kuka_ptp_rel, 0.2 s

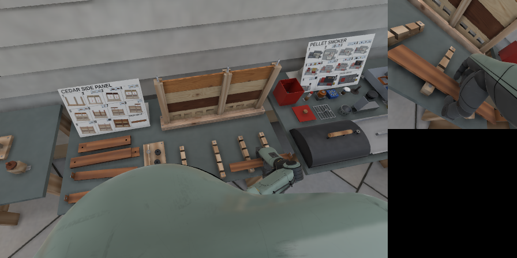R joints 83 20 54 39 -65 -84, 269 -498 715, 1 0 -100, 97 -22 1, 32, tips 21 21 132, 21 92 133, 8 52 90, -14 49 80. Torso joints 725. Base. Head -24 60. Camera 91 -27 1688, 46 -20 -87, -40 -92 0

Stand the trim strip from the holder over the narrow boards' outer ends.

PTP_REL {A1 0.04, A2 0.45, A3 -0.77, A4 0.26, A5 -0.16, A6 -0.01}
GRIP(26.5)
SET_thumb({thumb_x 1.1, thumb_y 5.2, thumb_z -2.3})
SET_index({index_x 1.2, index_y -5.2, index_z -3.3})
